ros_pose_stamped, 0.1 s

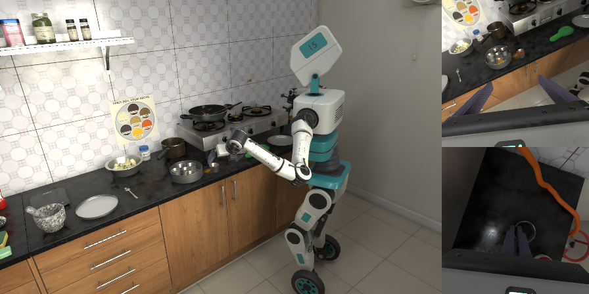R 506 -692 41, 27 -6 -96, -21 -98 1, 6. L 333 528 232, 60 -42 -68, -63 -78 -8, 128. Base. Camera -393 1574 849, 53 -75 -40, -83 -55 -6
right_pose: {position: {x: 0.5063, y: -0.6916, z: 0.0408}, orientation: {x: 0.985, y: -0.102, z: 0.141, w: 0.018}}
right_gripper: {position: 0.0060}
left_pose: {position: {x: 0.3330, y: 0.5283, z: 0.2316}, orientation: {x: 0.858, y: -0.320, z: 0.389, w: 0.099}}
left_gripper: {position: 0.1280}
base: {forward: 0.0000, left: 0.0000, turn_left: 0.000}

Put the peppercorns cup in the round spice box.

right_pose: {position: {x: 0.5061, y: -0.6912, z: 0.0395}, orientation: {x: 0.985, y: -0.103, z: 0.140, w: 0.016}}
right_gripper: {position: 0.0000}
left_pose: {position: {x: 0.3332, y: 0.5281, z: 0.2317}, orientation: {x: 0.858, y: -0.320, z: 0.389, w: 0.099}}
